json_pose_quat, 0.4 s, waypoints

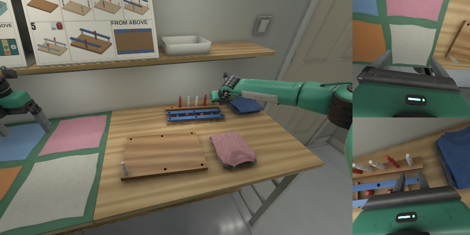R 840 -322 72, 62 0 -78, 0 -100 0, 34. L 528 403 221, 0 0 -100, 1 -100 0, 110. Base. Head -7 38. Camera 141 -10 532, 78 -9 -61, -12 -99 0
{"right": {"position": [0.840, -0.322, 0.072], "rotation": [0.001, 0.944, 0.000, 0.331], "gripper": 0.034}, "left": {"position": [0.528, 0.403, 0.221], "rotation": [0.002, 1.000, 0.003, 0.001], "gripper": 0.110}, "base": [0.000, 0.000, 0.000], "head": [-0.118, 0.658]}

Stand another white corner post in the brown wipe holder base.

{"right": {"position": [0.892, -0.322, 0.051]}, "left": {"position": [0.529, 0.403, 0.221]}}
